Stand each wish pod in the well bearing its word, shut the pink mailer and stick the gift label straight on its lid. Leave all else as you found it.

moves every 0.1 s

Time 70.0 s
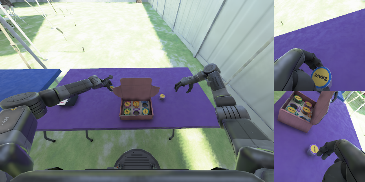C549 R587634368496600495404498529067t515506624i524588626m506588625r490540566l479539560e600590292 L444645384529595509527500404038t516480624i524427625m506427625r489457556l478458551e395575296 E500549

R471513509496520502500 L493488444500494499500e464496467
R471513509497520502500 L497487444500494500500e470494470
R471513509497520502500 L501487443499494500500e475494473
R472512509497519502500 L510488445499493500500e483498479
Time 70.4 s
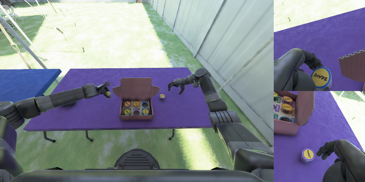C549 R576639372492599491416498554067t515506624i524588626m506588625r490540566l479539560e596597290 L443640363529595511535501406038t515480624i524427625m506427625r489457556l478458551e382573284 E500549

R472513508496519502500 L519489449499493500500e492503488
R472512509496519502500 L533491457499493500500e504508502
R472514509496520502500 L543493466499493500500e516513515
R473512509497519502500 L551495478500493500500e531519527
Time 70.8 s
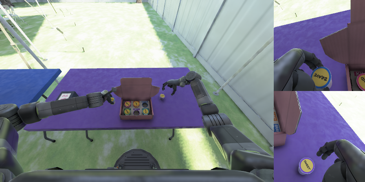C549 R564645376486598488433500574067t515506624i524588626m506588625r490540566l479539560e591602289 L456637347528595514544500410038t515480624i524427625m506427625r489457556l478458551e382576283 E500549

R474513508497518502500 L555497487500492500500e540522533
R483507505498512502500 L557499494500492500500e549522535
R493502501 L557500499499492500500t499492498e554520534
L557500503500492500500e558518531
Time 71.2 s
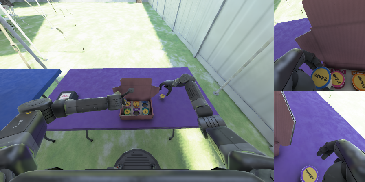C549 R558647378483598488444500583067t515506624i524588626m506588625r490540566l479539560e587605288 L478637346526595517554500416038t514480624i524427625m506427625r489457556l478458551e400584296 E500549

L557500504500491500500e562516527
L556500504500491500500e563513522
L556500504500491500500e565511517
L554501505500491500500t502492499e563509512
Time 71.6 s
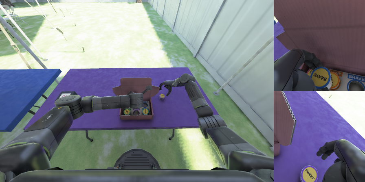C549 R558647377483598488444500583067t515506624i524588626m506588625r490540566l479539560e586606288 L498637347524595519563500422038t514480624i524427625m506427625r489457556l478458551e424590305 E500549

L550503505500491500500e561506507
L540510506500492500500
L529518508501494500500
L516523509
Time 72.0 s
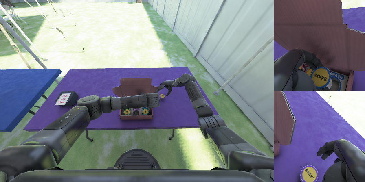C549 R558647377483598488444500583067t515506624i524588626m506588625r490540566l479539560e586606288 L514641350521595522571500430038t515480624i524427625m506427625r489457556l478458551e445593306 E500549

L507524508
L501515505500500499500
L499506501
hold
hold
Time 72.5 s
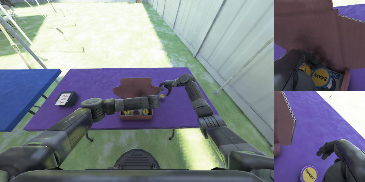C549 R558647377483598488444500583067t515506624i524588626m506588625r490540566l479539560e586606288 L517648353522595522572500430038t515480624i524427625m506427625r489457556l478458551e449595304 E500549

hold
hold
hold
L498499500
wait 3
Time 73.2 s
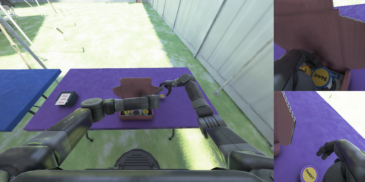C549 R558647377483598488444500583067t515506624i524588626m506588625r490540566l479539560e586606288 L516648353522595522572500430038t515480624i524427625m506427625r489457556l478458551e448595304 E500549

R498512498 L499506500
R498524497 L499513501
R498530497 L499518500
R499524498 L499517500e504504497
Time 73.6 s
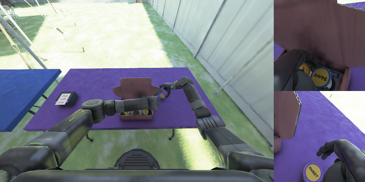C549 R558655377483598488444500583067t515506624i524588626m506588625r490540566l479539560e585607287 L516653354521595522572500430038t515480624i524427625m506427625r489457556l478458551e449597303 E500549

R499518498 L500515499e504503498
R499513499 L500512499
R499507499
L499502499
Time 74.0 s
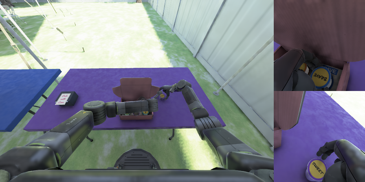C549 R557661377482598488444500583067t515506624i524588626m506588625r490540566l479539560e583608287 L517658353522595522572500430038t515480624i524427625m506427625r489457556l478458551e450598302 E500549

hold
hold
Lt500492500m501504499
R500499499t500507500i500495500m500494500 Lt500496500i500502500m500502500
Rt500512500i500489500m500489500 L499499499t500500499i500500501m499500500
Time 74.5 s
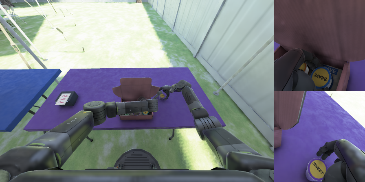C549 R557661377483598488444500583067t515506624i524588626m506588625r490540566l479539560e583608287 L517658354522595522572500430038t514481624i524427625m506427625r489457556l478458551e450598302 E500549

R500500499t500513500i500488500m500488500 Lt500501499i500499500m499499500
Rt500511500i500488500m500488500 Lt500501500i500499500m500498500
R499500499t500502500i499499500m500498500 L499496499t500502500i500498499m500497500
Rt500505499i499498499m500498499r500500498l500500498 L499492499t500502500i500497500m500497500
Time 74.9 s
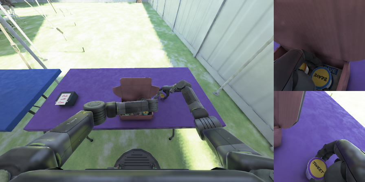C549 R558662377483598488444500583040t515519624i524575626m506574626r490540566l479539560e583608287 L517658353522595522572500430043t514483624i524425625m505425625r489457556l478458551e450598302 E500549

R499496499t501507499i499498499r500500497 L499486499t501508500i500491500m500491500r500502503l501502502
R499490499t500508499i500495499m500496499r500500497l501500497 L499481499m501492500r500501503l500501503
R499487499m500496499r500500497 L498475497501501500500r500502506l501502505
R499491499i500495500m500495499r500500497l501501497 L495470492501502501500t500502501r500500504e490489507
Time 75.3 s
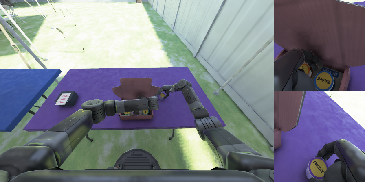C549 R558660377483598488444500583038t515521624i524575625m506574625r490540563l479539557e583608287 L517652353522595522572500430057t515489624i524417625m506417625r490458559l478459554e449596304 E500549

Rr500500497 L493471490503506502500m500499500r500500502e484488508
Rr500500497l500500498 L490478492505512503500r500500502l500500502
Rt501507499r500501497l500500498 L489485493506517505500
R499497500 L487487494506518505500r500500502l500500502
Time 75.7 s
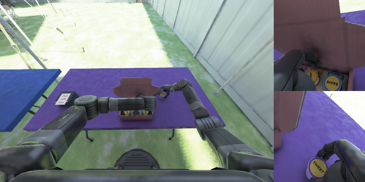C549 R558659377483598488444500583038t515521624i524574625m506573625r490540559l479540554e584608287 L513642350521595525561507421060t515491625i524416625m506416625r490459563l478461558e441592306 E500549

L485489494506518505500r500500502
R499499499r500501498l500501498 L483491495506518505500l501500501
R499491496 L482492496506518505500e468485501
R499475492500499500500 L482493496507518505500r500501501e468484500
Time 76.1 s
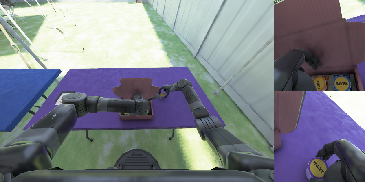C549 R558659377483598488444500583038t515521624i524574625m506573625r490541557l479540552e584608287 L508639349521594527541517410060t515491625i524416625m506416625r490459565l479461559e429587307 E500549

R501463481501497500500r499501499l500501499 L481493496507519505500e467484498
R501463466500494500500 L481494495506519505500e466486496
R501468453500492500500 L480493495506518505500e466484495
R500473447500491500500 L480493496506518504500e467484493
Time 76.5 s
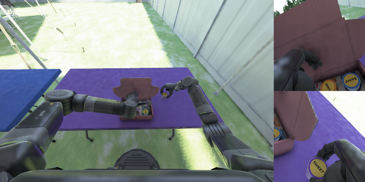C549 R558645365484598488439500579038t515521624i524574625m506573625r490542556l478542551e593610278 L500636347521593530513528405060t515491625i524416625m506416625r490460566l479461559e416581306 E500549

R492477446499491500500 L480493496507518504500e466483491
R479482450499492500500 L480493496506518505500
R465486458499492500500 L479493496506518505500
R453491467499492500500 L478493497506518505500
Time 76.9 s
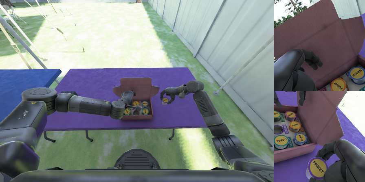C549 R553638348486598487431500573038t515521624i524574625m506573625r490542556l478542551e598613267 L493634347523592533490536407060t515491625i524416625m506416625r490460566l479461559e402574302 E500549

R446494477499493501500 L477493496507518505500
R442497484499493501500 L477492496507518505500e469481482
R441499489500493500500 L477492496506518504500e471480481
R440501492500494500500 L477491496506519504500
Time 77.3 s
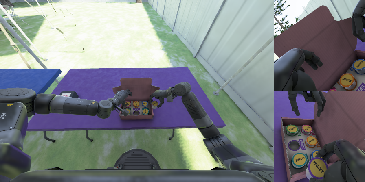C549 R530636339487598484423500564038t515521624i524574625m506573625r490542556l478542551e590617270 L484631345525590535462543418060t515491625i524416625m506416625r490460566l479461559e391567295 E500549

R441502493500494500500 L477491496506519505500
R444502494500495501500 L476491496507518505500
R450506494500495501500 L476490497507518505500
R460513495500496500500 L476490497506518505500
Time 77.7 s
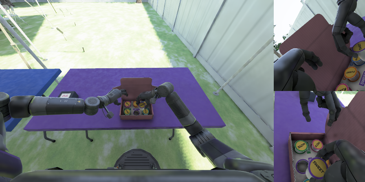C549 R508638337488598483419500559038t515521624i524574625m506573625r490542556l478542551e578619275 L475628344528589537441546434060t515491625i524416625m506416625r490460566l479461559e381562286 E500549

R473515496500497500500 L481491497505515504500
R487509498 L490495497
hold
hold
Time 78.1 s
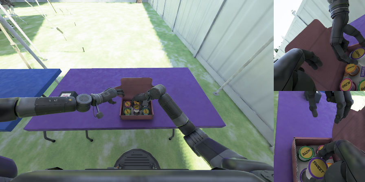C549 R501642336489598482417501556038t515521624i524574625m506573625r490542556l478542551e574620276 L470626343530588537431547445060t515491625i524416625m506416625r490460566l479461559e377559280 E500549

L502499500
hold
hold
R502499500 L502499499
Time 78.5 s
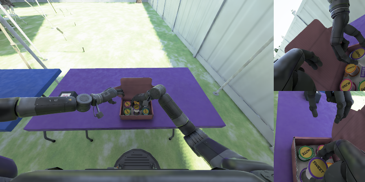C549 R501642336489598482417500556038t515521624i524574625m506573625r490542556l478542551e573620276 L470626344530588537431547445060t515491625i524416625m506416625r490460566l479461559e376559280 E500549

hold
hold
hold
hold
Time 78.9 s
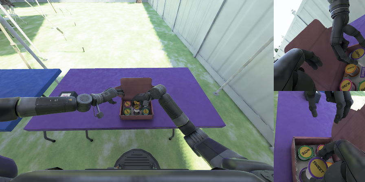C549 R501642336489598482417500556038t515521624i524574625m506573625r490542556l478542551e573620276 L470626344530588536431547445060t515491625i524416625m506416625r490460566l479461559e377559281 E500549

Le500505498
Le498511494
R501500499 L501500499e497516491
Ri499495499m500497500r500501500 Le497518490
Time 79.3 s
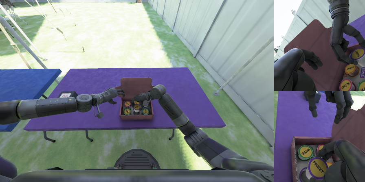C549 R501642336489598482417500556038t515521624i524574625m506573625r490542556l478542551e573620276 L470626344530588536431547445060t515491625i524416625m506416625r490460566l479461559e376563279 E500549

Le498518490
Le498517490
Le499517490
Le499517490
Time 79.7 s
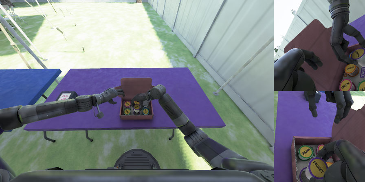C549 R501642336489598482417500556038t515521624i523574625m506573626r490543556l478542551e574620276 L470626344530588536431547445060t515491625i524416625m506416625r490460566l479461559e375570275 E500549

Le500518490
Le501519490
Le501520489
Le503522488
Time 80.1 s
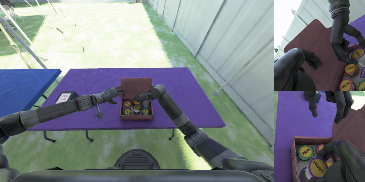C549 R501642336489598482417500556038t515521624i523574625m506573626r490543556l478542551e574620276 L470626344530588536431547445060t515491625i524416625m506416625r490460566l479461559e375577271 E500549

Le504523488
Le505524487
Le507526487
Le509528485
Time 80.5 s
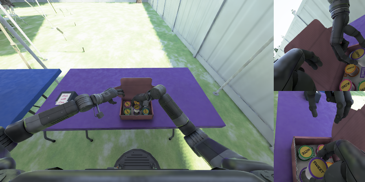C549 R501642336489598482417500556038t515521624i523574625m506573626r490543556l478542551e574620276 L470626344530588536431547445060t515491625i524416625m506416625r490460566l479461559e377586266 E500549

Le512532484
L501499499e515534483
Le520537483
Le521534484
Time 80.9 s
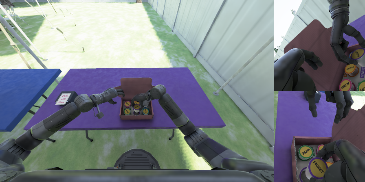C549 R501642336489598482417500556038t515521624i523574625m506573626r490543556l478542551e574620276 L470626344531588536431547445060t515491625i524416625m506416625r490460566l479461559e383599259 E500549

Le515522490
L501499500500500501500
hold
R501499500
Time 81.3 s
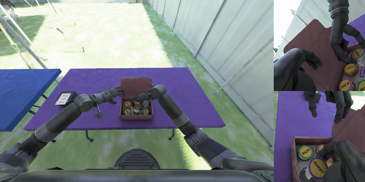C549 R501642336489598482417500556038t515521624i523574625m506573626r490543556l478542551e573620276 L470626344530588536431546445060t515491625i524416625m506416625r490460566l479461559e386605257 E500549

hold
R501501499 L499498499501502500500
R499512499 L490495498503508502500
R497520499 L479491497505514504500
R497516499 L472488497506517505500
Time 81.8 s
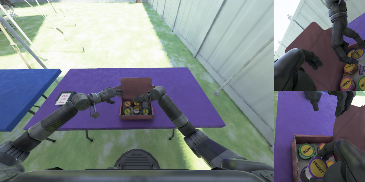C549 R501645336489598482417500556038t515521624i523574625m506573626r490543556l478542551e573621275 L467625343531588537426546451060t515491625i524416625m506416625r490460566l479461559e381597258 E500549

L470487498506518505500
L470486498506519505500
L471485498506519505500
L470484497507519505500
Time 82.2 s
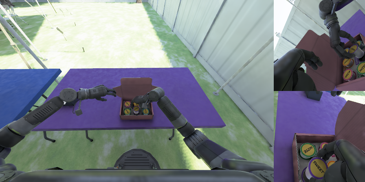C549 R500648336489598482417500556038t515521624i523574625m506573626r490543556l478542551e573621274 L454620342534587536413543477060t515491625i524416625m506416625r490460566l479461559e375588257 E500549

L467483497507519505500
L464481498507519505500
L465481499506517504500
L478488499504511503500
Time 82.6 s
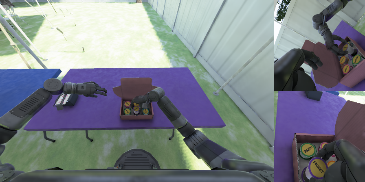C549 R500648336489598482417500556038t515521624i523574625m506573626r490543556l478542551e573621274 L440613342537586535408539503060t515491625i524416625m506416625r490460566l479461559e374585258 E500549

hold
hold
Rt499507499i500496500 L502499499
R501500499
